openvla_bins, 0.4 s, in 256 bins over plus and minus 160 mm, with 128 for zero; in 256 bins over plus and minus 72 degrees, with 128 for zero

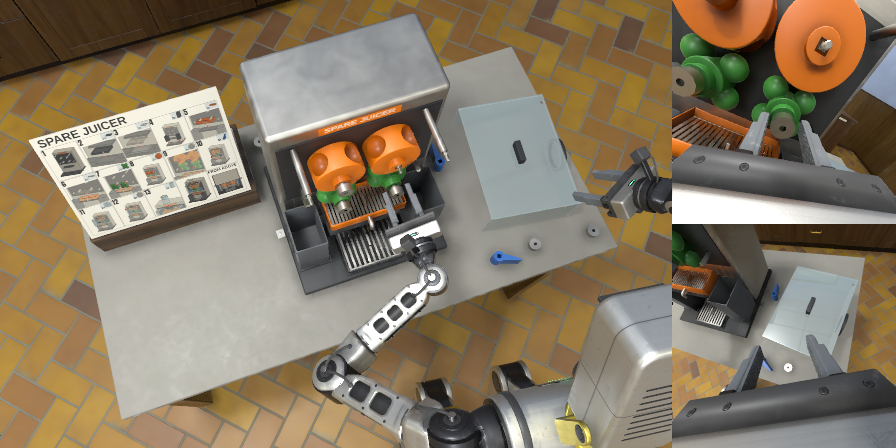R 542 -82 1184, -46 -18 87, 70 -68 23, 60. L 138 -67 1234, -32 -89 31, 92 -38 -12, 42. Base. Camera 1430, 0 -33 -95

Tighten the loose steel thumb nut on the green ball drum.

128 128 128 128 128 128 139 128 128 128 152 195 105 97 128 128 128
